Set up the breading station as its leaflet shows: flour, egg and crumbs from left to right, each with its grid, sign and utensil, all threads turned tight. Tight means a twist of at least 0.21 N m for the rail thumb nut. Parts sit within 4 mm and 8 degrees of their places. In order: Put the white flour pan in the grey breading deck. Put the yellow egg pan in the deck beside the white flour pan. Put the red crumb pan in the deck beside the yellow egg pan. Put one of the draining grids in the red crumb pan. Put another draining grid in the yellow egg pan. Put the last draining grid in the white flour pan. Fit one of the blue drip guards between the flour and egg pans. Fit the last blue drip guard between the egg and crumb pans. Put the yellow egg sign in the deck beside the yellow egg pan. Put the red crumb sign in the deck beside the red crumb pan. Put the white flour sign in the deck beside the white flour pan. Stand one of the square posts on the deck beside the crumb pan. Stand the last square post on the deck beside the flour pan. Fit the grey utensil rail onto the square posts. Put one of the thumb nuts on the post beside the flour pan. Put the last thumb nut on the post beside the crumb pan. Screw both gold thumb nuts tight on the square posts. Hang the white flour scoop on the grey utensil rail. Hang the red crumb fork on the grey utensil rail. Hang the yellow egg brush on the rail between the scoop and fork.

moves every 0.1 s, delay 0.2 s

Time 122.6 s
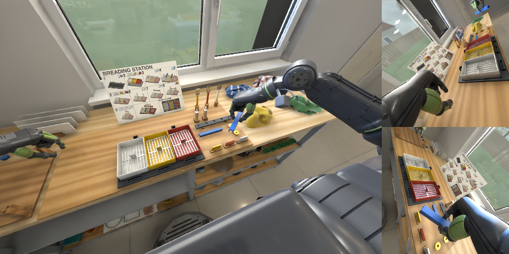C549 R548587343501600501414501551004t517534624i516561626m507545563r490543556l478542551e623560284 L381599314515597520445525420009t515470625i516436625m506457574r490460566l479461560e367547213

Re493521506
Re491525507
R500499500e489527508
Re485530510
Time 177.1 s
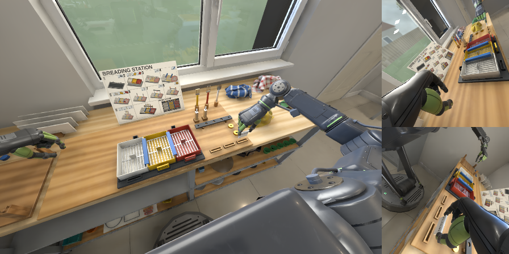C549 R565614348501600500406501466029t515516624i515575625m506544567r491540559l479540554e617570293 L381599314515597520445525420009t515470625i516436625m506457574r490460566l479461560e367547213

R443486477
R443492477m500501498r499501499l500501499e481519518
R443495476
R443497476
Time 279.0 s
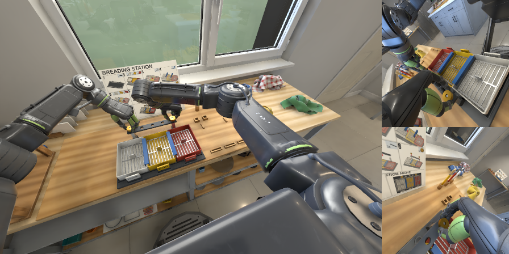C549 R479608367499600500578500563020t515528624i524562625m506565625r490543556l478542551e534560332 L431611350499600500400499509021t515472624i524436626m506435626r490457556l478458551e400561282

R501499499500482500500t500499500i500501500m500501500e513481504 L499499499500482501500t500501500i500499500m500499500
R502499499500467500500t500497500i500503500m500503500e526478506 L499499498500466501500t500503500i500497500m500497500
R501499499500453500500t499496500i500505500m500505500 L500499499500453501500t500505500i500495500m500496500e466497466
R502499497500452500500t499496500i500507500r500498503l500499501 L501500498501452500500i500494500m500496500r500502503l500501501
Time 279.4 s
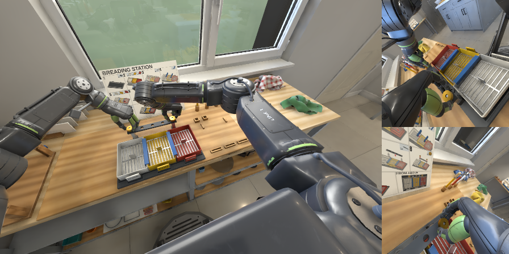C549 R479609367499600500564500576023t516527624i524563626m506566625r490543556l478542551e536556333 L430611351498600500401498489024t515473624i524435626m507433626r490457556l478458551e396562279

R502498498500457501500t499497500m500502500r500498506l501498505e540501502 L502497500501457499500t500502500m500498499r500502506l501502505
R501500499500460501500t499500500r500499505l500498504 L502500500501460499500i499499500m500499499r500502506l500502504
R501499500501462501500r500500503l501499505 L501500500501462500500m500501500r500500503l501502504e492483491
R501498500501464501500r500500502l501499504 L501499499501463500500r500500502l500501504
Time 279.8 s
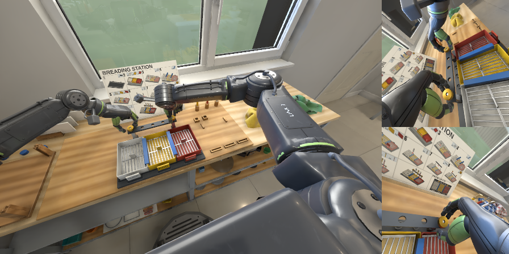C549 R479608367500600500502500600033t515522625i524570626m506571625r490541560l478540554e553551335 L430610351498600500430499429033t515477624i524429626m507429625r490460560l479460554e384558267

R501498499500465501500r500500502l501499504 L501498499501464500500r500500502e501484502
R501498499500464501500r500500502l500500502 L501498500501464500500r500500502
R501499500501463501500r500500502l500500501 L501499500500462500500r500500502l501500502
R501499500501462501500r500500502 L501500500500461500500r500500502l501500501
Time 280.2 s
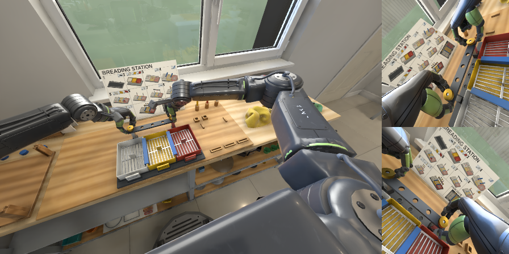C549 R479608367500600500449500586033t515523624i524571626m506571625r490541563l479539559e566552333 L430610351498600500477500403033t515477624i523430625m507430625r490460564l478461558e381551264

R501498500500462501500 L501498500501462500500
R501498500500464501500 L501498499501463500500
R500499500501464500500 L501499499500463500500e521500524
R500499500501463500500e488517502 L501500499500462500500
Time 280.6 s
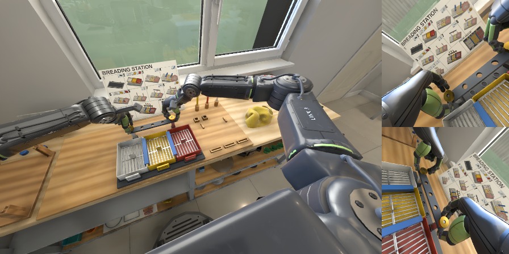C549 R479608367500600500411500545033t515523624i524571626m506571625r490541565l479539559e572553331 L430610351499600500533501405033t515477624i523430625m507430625r490460566l479461560e385551270

R500499500501460500500e480528502 L500499499500459501500
R500500499501456500500e467535502 L501500498499456500500t500499500
R500499499501451500500 L501499499499451500500e538504528
R501501499501446499500 L501500498499446500500e543497529
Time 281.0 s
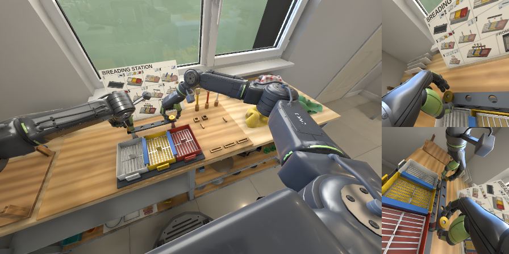C549 R479608367500600501401500489033t515523624i524571626m506571625r490541565l479539559e568560332 L430610351499600501580502440033t515477624i523430625m507430625r490460566l479461560e395552280

R500499498501459500500 L502499498500460500500e534495520
R499497497500482500500 L501498498500482500500
hold
hold
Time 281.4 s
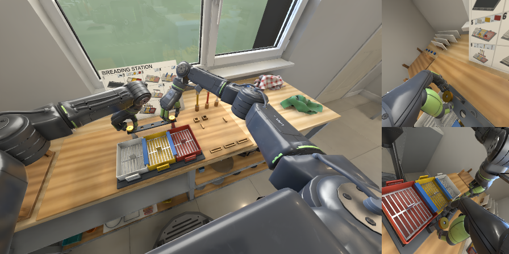C549 R479609367498600500427499432033t515523624i524571626m506571625r490541565l479539559e548564333 L431611351499600501600501499032t515477624i523430625m507430625r490460566l479461560e411551289

R501499499501500499500
hold
hold
L499500500
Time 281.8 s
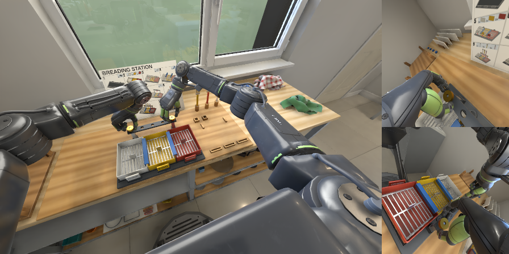C549 R479608367499600500427500431033t515523624i524571626m506571625r490541565l479539559e547563334 L431610351499600500600501500032t515477624i523430625m507430625r490460566l479461560e411551290

hold
hold
Rt500503500i500497500m500498500 Lt500498500i500503500m500503500
Rt500505500i500494500m500495500 Lt500495500i500505500m500506500
Rt500505500i500494500m500495500 Li500505500
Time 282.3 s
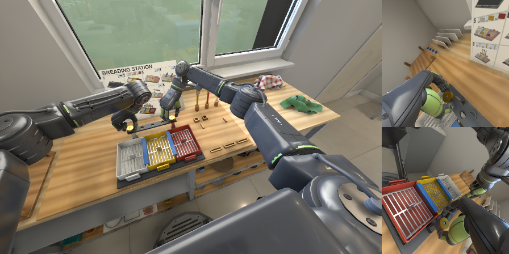C549 R480609367499600500427500431033t515523624i524571626m506571625r490541565l479539559e547563334 L431611351499600500600501500032t515477624i523430625m507430625r490460566l479461560e412551290

Rt500505500i500494500m500495500 Lt500495500i500505500m500506500
Rt500500499i500494500m500500499 Lt500501500i500505500m500501500
hold
Rt500507499i499498499m500497499 Lt500493498i500502499m499504498
